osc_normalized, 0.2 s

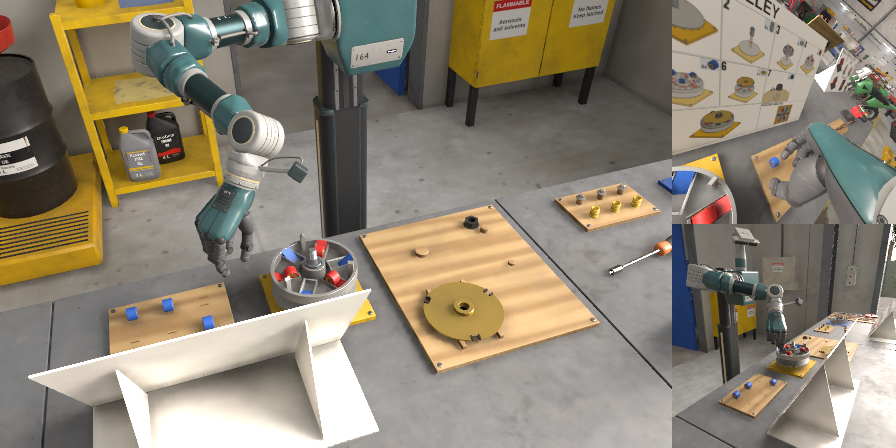R 562 -453 1001, -1 0 -100, 55 -84 0, 18, tips 15 23 124, 15 70 126, 6 43 74, -10 41 65, -22 40 59. Base. Camera 1333 -543 1670, -74 27 -62, 36 93 -3

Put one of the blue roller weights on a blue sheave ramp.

[0.001, -0.108, -0.039, 0.003, -0.004, -0.388, 0.64, 0.000, 0.000, 0.000, 0.000, 0.000, 0.000, 0.000, 0.000, 0.000, 0.000, 0.000, 0.000, 0.000, 0.000, 0.000, 0.000, 0.000, 0.000]
